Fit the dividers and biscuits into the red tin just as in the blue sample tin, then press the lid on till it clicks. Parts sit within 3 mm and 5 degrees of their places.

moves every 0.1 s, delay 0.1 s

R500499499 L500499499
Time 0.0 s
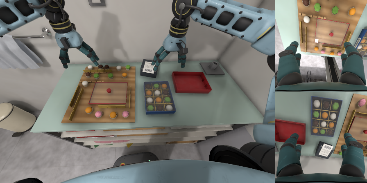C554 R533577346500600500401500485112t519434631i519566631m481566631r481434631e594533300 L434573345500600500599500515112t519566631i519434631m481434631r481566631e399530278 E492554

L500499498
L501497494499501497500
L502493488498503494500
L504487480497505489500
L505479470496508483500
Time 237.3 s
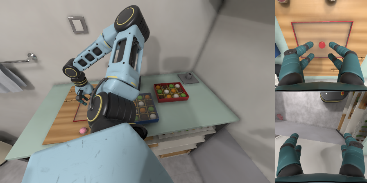C545 R618580222500600500464500593112t519434631i519566631m481566631r481434631e587536153 L427616347501600500401501489038t519527631i519473631m481473631r481528632e493522346 E570544

L498503499500499501500
hold
hold
hold
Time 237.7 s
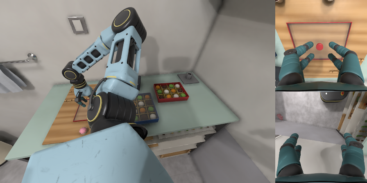C545 R618580222500600500464500593112t519434631i519566631m481566631r481434631e586536153 L426618347500600500401500488038t519527631i519473631m481473631r481528632e491523347 E570544

L500504498
L501510497
L503520496
L504529496
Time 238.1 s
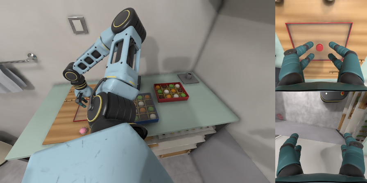C545 R618580222500600500464500593112t519434631i519566631m481566631r481434631e586536153 L426620346499600500401499488038t519527631i519473631m481473631r481528632e490523347 E570544

L503532497
L502530498
L500520498
L500511499
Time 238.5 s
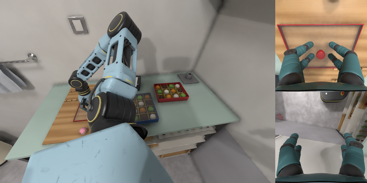C545 R618580222500600500464500593112t519434631i519566631m481566631r481434631e586536153 L427630346500600500401500488038t519527631i519473631m481473631r481528632e486526349 E570544

hold
hold
L499500499
hold
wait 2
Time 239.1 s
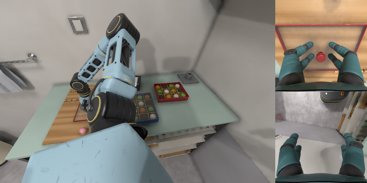C545 R618580222500600500464500593112t519434631i519566631m481566631r481434631e586536153 L427632346500600500401500488038t519527631i519473631m481473631r481528632e485527350 E570544

L500500499500500499500t500495500i500505500m500505500r500494499
L500500500
Lt500495500m500505500r500494499
Lt500495500i500505500m500505500r500495500
Lt500495500i500505500m500505500r500496500
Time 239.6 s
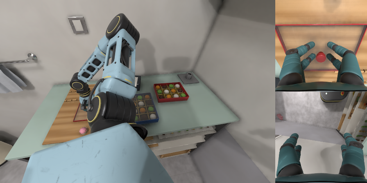C545 R618580222500600500464500593112t519434631i519566631m481566631r481434631e586536153 L427632346500600500401500488029t519522631i519477631m481477631r481523631e484527350 E570544

Lt500495500i500505500m500505500r500496500
Lt500495500i500505500m500499500r500501500
Lt500495500i500505500m500499500r500501500
Lt500495500i500505500
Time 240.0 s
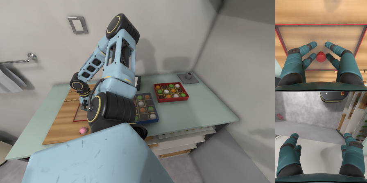C545 R618580222500600500464500593112t519434631i519566631m481566631r481434631e586536153 L427632346500600500401500488018t519517631i519482631m481479632r481521631e484527350 E570544

Lt500495500i500505500
Lt500495500i500505500
Lt500495500i500505500
Lt500495500i500505500
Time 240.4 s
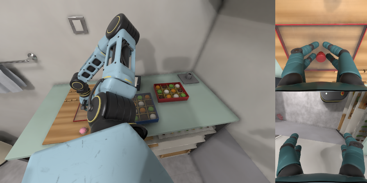C545 R618580222500600500464500593112t519434631i519566631m481566631r481434631e586536153 L427632346500600500401500488006t519510631i519488631m481478632r481522631e484527350 E570544

Lt500495500i500505500
Li500505500
Lt500498499i500504499m500506499r500495499
Lt500496498i500506497m500508498r500493498
